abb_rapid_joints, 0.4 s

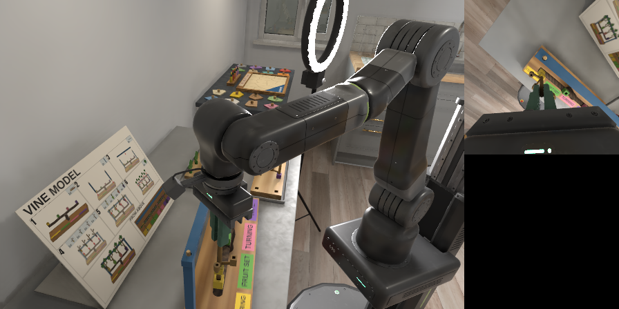R joints -12 31 66 0 83 -5, 593 45 268, 0 0 -100, 29 -96 0, 8. Torso joints 408. Base. Camera 742 434 692, -34 -79 -51, -93 37 4
MoveAbsJ [-11.9,30.7,66.1,0.0,82.9,-4.9], vmax, fine, tool0;
g_MoveTo 8.1;
Set_torso [408.1];
Set_base [0.0,0.0,0.0];

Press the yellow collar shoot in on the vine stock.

MoveAbsJ [-11.8,30.9,66.5,0.0,82.2,-4.9], vmax, fine, tool0;
g_MoveTo 0.0;
Set_base [-0.2,0.0,0.0];
